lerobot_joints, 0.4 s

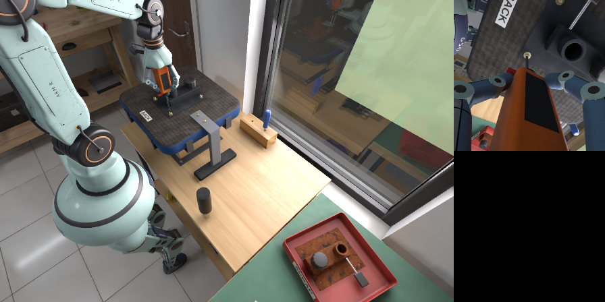R joints -18 -8 124 -2 59 19, 308 99 386, 0 0 -100, 100 0 0, 43, tips 0 -29 146, 25 15 146, -27 15 146. Torso joints 316. Base. Camera 13 -590 916, 40 46 -79, 76 -65 0
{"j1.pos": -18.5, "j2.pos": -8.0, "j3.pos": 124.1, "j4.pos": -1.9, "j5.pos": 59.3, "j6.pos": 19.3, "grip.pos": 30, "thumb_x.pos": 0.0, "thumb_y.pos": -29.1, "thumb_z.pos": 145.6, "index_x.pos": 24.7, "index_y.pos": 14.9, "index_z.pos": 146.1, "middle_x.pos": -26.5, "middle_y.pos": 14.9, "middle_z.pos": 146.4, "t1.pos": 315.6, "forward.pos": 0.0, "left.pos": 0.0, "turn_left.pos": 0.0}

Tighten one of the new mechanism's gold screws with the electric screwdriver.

{"j1.pos": -18.4, "j2.pos": -7.3, "j3.pos": 124.7, "j4.pos": -1.9, "j5.pos": 58.1, "j6.pos": 19.4, "grip.pos": 20, "thumb_x.pos": 0.0, "thumb_y.pos": -3.4, "thumb_z.pos": 133.9, "index_x.pos": -8.3, "index_y.pos": -1.2, "index_z.pos": 127.1, "middle_x.pos": 8.4, "middle_y.pos": -3.2, "middle_z.pos": 125.4, "t1.pos": 315.6, "forward.pos": 0.0, "left.pos": -0.1, "turn_left.pos": 0.0}
